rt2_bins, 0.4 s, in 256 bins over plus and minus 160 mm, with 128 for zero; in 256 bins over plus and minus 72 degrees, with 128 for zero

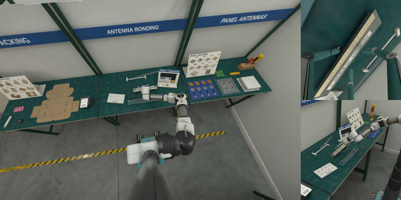R 722 -27 36, 57 6 -82, 82 9 57, 74, tips 0 -44 200, 38 22 199, -38 22 199. Base. Camera 39 -16 1160, 41 -6 -91, -16 -99 0

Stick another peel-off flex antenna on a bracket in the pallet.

0 128 128 129 128 128 128 146 128 128 127 128 128 128 128 128 128 128 128 128
